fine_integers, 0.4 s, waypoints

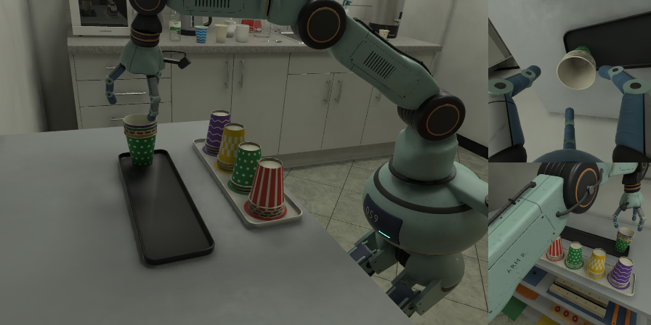R 628 -231 1012, 8 -25 -96, 67 73 -13, 99, tips 0 -57 147, 50 29 147, -50 29 147. Base. Camera 756 667 1306, -37 -82 -44, -92 38 7
62827,-23147,101235,10605,27644,-3107,9913,0,-5747,14657,4956,2888,14699,-5018,2881,14667,0,0,0

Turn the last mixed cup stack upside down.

62895,-22846,96236,10614,27613,-3103,9822,0,-5509,14657,4821,2800,14698,-4835,2787,14666,-3,-6,0
